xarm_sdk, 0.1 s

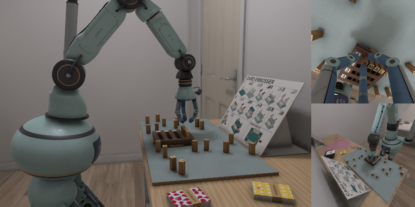R 446 50 91, 1 -3 -100, 2 -100 3, 24, tips 0 -19 146, 17 10 147, -18 11 146. Base. Camera 189 -1007 364, 11 98 -18, 99 -12 -3
arm.set_servo_cartesian([445.5, 50.5, 91.3, 178.4, -0.4, 1.1])
arm.set_gripper_position(142)
arm.move_thumb(0.0, -18.7, 146.4)
arm.move_index(17.4, 10.5, 146.8)
arm.move_middle(-17.6, 10.7, 146.4)
base.move(0.0, 0.0, 0.0)

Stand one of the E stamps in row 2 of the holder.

arm.set_servo_cartesian([486.1, 84.5, 92.3, 178.7, 0.0, 3.6])
arm.set_gripper_position(146)
arm.move_thumb(0.0, -20.0, 146.4)
arm.move_index(17.0, 10.4, 146.7)
arm.move_middle(-17.4, 10.8, 146.3)
base.move(-0.1, 0.2, 0.0)
